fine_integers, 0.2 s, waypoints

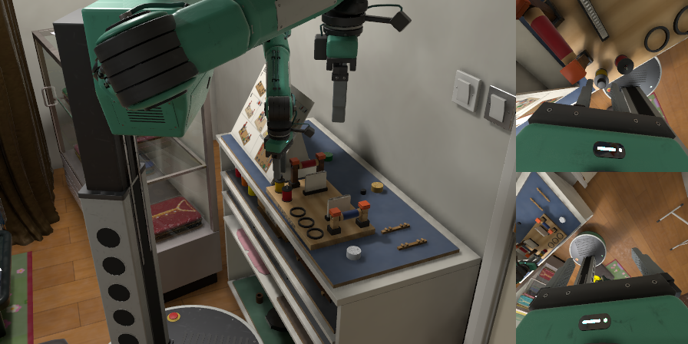R 467 -305 559, 0 0 -100, 0 -100 0, 110. L 303 248 101, 1 0 -100, -27 -96 0, 34. Base. Camera 460 -1191 911, -13 86 -49, 99 14 -2
46748,-30530,55874,31411,1,-30,11000,30326,24795,10146,31120,-4223,113,3380,0,0,0

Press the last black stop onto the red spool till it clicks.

46722,-30553,55875,31411,1,-11,11000,30362,24161,11888,31144,-4083,113,3381,-1,1,1
